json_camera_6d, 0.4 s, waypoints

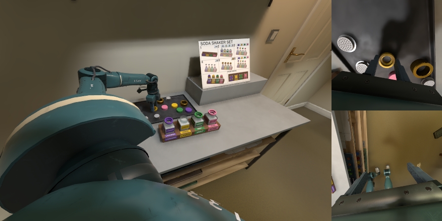R 522 158 167, 0 77 64, 59 52 -62, 110. L -80 -19 769, 1 77 64, 30 -61 73, 43. Base. Head 54 40. Camera 508, 0 -77 -64
{"right": {"position": [0.522, 0.158, 0.167], "rotation": [0.806, -0.381, 0.454, 0.592, 0.517, -0.618], "gripper": 0.110}, "left": {"position": [-0.080, -0.019, 0.769], "rotation": [-0.955, -0.180, 0.235, 0.296, -0.614, 0.731], "gripper": 0.043}, "base": [0.000, 0.000, 0.000], "head": [0.937, 0.697]}

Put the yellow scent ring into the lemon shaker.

{"right": {"position": [0.522, 0.158, 0.167], "rotation": [0.806, -0.381, 0.454, 0.592, 0.517, -0.618], "gripper": 0.110}, "left": {"position": [-0.045, -0.034, 0.708], "rotation": [-0.951, -0.207, 0.230, 0.309, -0.612, 0.728], "gripper": 0.033}, "base": [0.000, 0.000, 0.000], "head": [0.934, 0.697]}
